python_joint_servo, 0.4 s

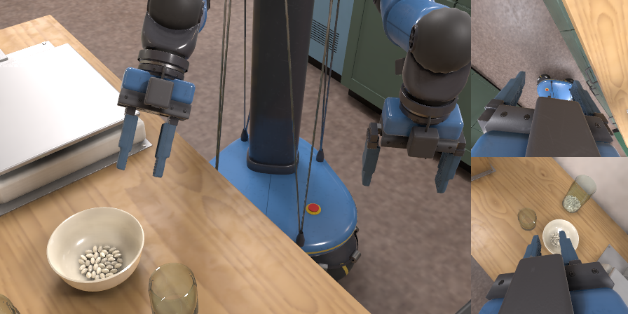R joints -10 33 88 -14 -77 -9, 750 -150 1043, 71 -11 -69, 16 -93 32, 39. L joints 0 48 64 0 -113 0, 683 215 1003, 0 0 -100, 0 -100 0, 94. Torso joints 688. Camera 1276 45 1557, -73 -9 -67, -13 99 1
right.servo_j([-0.176, 0.573, 1.538, -0.246, -1.341, -0.163])
right.gripper.move(0.039)
left.servo_j([0.000, 0.843, 1.125, 0.000, -1.968, 0.000])
left.gripper.move(0.094)
torso.move(0.688)

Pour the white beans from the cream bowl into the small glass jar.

right.servo_j([-0.176, 0.579, 1.542, -0.245, -1.351, -0.166])
left.servo_j([0.000, 0.846, 1.133, 0.000, -1.979, 0.001])
torso.move(0.645)
